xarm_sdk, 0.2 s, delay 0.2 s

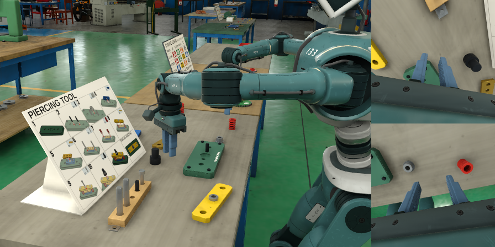R 380 -261 112, 0 0 -100, 0 -100 0, 50. L 501 150 94, -1 0 -100, 74 -68 -1, 23. Base. Camera 205 1195 574, 22 -92 -34, -97 -24 3
right.set_servo_cartesian([380.2, -261.2, 112.3, -180.0, 0.2, -0.1])
right.set_gripper_position(389)
left.set_servo_cartesian([500.8, 149.6, 93.5, -179.6, 0.1, 47.5])
left.set_gripper_position(180)
base.move(0.0, 0.0, 0.0)

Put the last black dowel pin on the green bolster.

right.set_servo_cartesian([380.2, -261.2, 112.0, -180.0, 0.2, -0.1])
left.set_servo_cartesian([541.8, 242.2, 96.2, -178.8, -0.4, 56.4])
left.set_gripper_position(226)
